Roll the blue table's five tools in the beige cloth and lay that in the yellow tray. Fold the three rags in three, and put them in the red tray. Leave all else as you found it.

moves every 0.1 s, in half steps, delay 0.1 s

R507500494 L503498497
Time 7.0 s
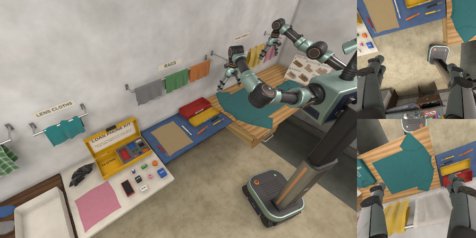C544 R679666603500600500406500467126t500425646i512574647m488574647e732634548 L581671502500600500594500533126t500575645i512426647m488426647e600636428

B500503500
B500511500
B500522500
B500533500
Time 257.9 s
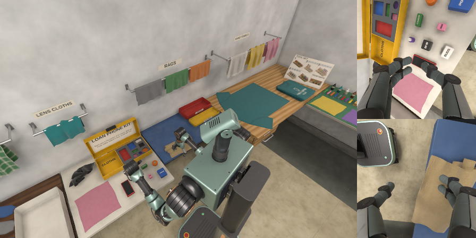C544 R496809476497600496428500570093t500444646i512554647m488554647e555767427 L416777409477590537571542444017t500518645i512483647m488483647e478768341

R497490556500514498500m500501500
R495492555500512498500
R494492553502510500500
R494492553502510500500
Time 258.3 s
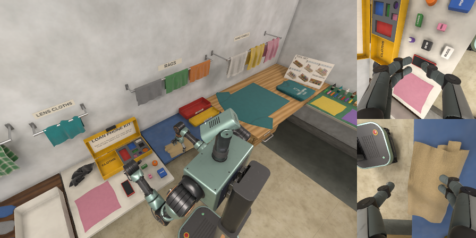C544 R495808488498600496435502576093t500444646i512555647m488555647e554763439 L416777409477590537571542444017t500518645i512483647m488483647e478768341

R492494553500512500500
R490498554500510500500
R490504552500506500500
R490510544
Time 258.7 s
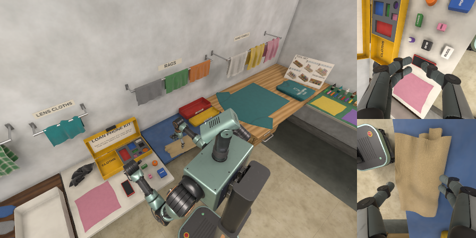C544 R493807501498600496441502581094t500444646i512555647m488555647e551758448 L416777409477590537571542444017t500518645i512483647m488483647e478768340

R492514533
R495512522502500500500
R497508513
R499502506
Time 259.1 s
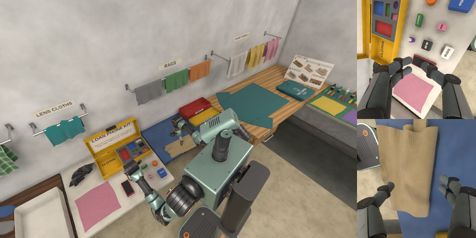C544 R491810507498600496441502581094t500444646i512555647m488555647e548755452 L416777409477590537571542444017t500518645i512483647m488483647e478768340

hold
hold
hold
R501502498
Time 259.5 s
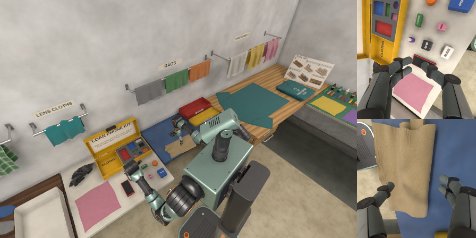C544 R491811507498600497441502581094t500444646i512555647m488555647e548755452 L416777409477590537571542444017t500518645i512483647m488483647e478768340

R501508498500502500500
R501514496
R501518496502502500500
R503524495502502500500
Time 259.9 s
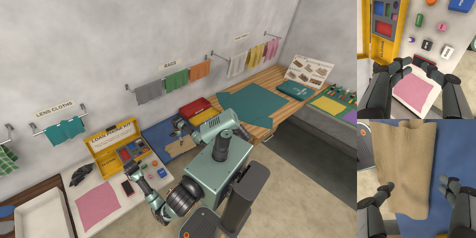C544 R491814507499600497442502582094t500444646i512555647m488555647e548755452 L416777409477590537571542444017t500518645i512483647m488483647e478768340

R503526497501502498500
R501524498
R500518500
R502514500
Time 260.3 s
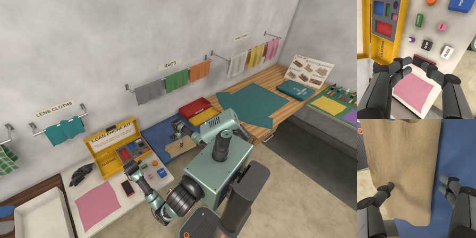C544 R491819506500600498443502582094t500444646i512555647m488555647e548755451 L416777409477590537571542444017t500518645i512483647m488483647e478768340

R502510500
hold
hold
hold
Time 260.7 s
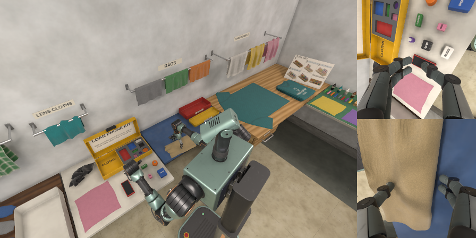C544 R491821506500600498443502582092t500445646i512554646m488554647e548755452 L416777409477590537571542444017t500518645i512483647m488483647e478768340

Rt500504500i500496500m500497500
R501498498t500512500i500488500m500489500
Ri500488500
Rt500508500i500488500m500489500
Rt500504500i500488500m500489500
Rt500504500i500488500m500488500
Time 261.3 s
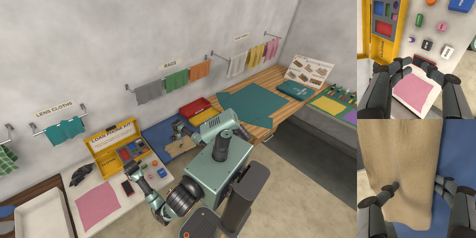C544 R491821506500600498443502582070t500456646i512541647m488543647e548755451 L416777409477590537571542444017t500518645i512483647m488483647e478768340

Rt500505500i500488500m500488500
Rt500509500i500495500m500494500
Rt500512500i500495500m500495500
Rt500502499m500497499
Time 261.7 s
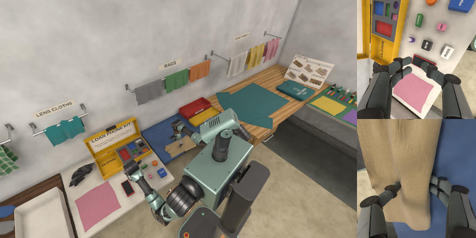C544 R491820506500600498443502582052t500463646i512531647m488533647e548755451 L416777409477590537571542444017t500518645i512483647m488483647e478768340

Rt500508498i500491498m500491498
Rt500514497i500486497m500486497
Rt500516497i500485497m500486497
Ri500486497
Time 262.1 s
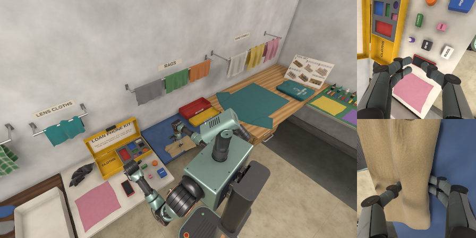C544 R491820506500600498443502582049t500463645i512529646m488529646e548755452 L416777409477590537571542444017t500518645i512483647m488483647e478768340

Rt500516497i500487497
Rm500488497
hold
hold
